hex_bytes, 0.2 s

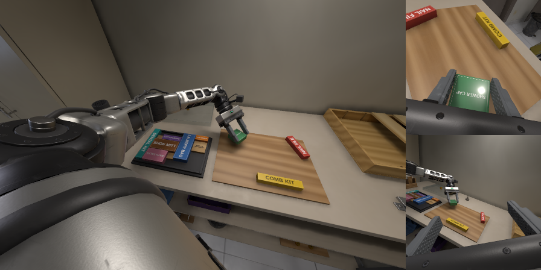R 376 144 -93, -19 7 98, 88 -43 20, 110. L 163 403 415, 51 61 -60, -77 1 -64, 57. Base. Head 42 44. Camera 474, 0 69 72, 100 0 0

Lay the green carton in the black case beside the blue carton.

8008008008008008000008A196770991380672480B800800800800800
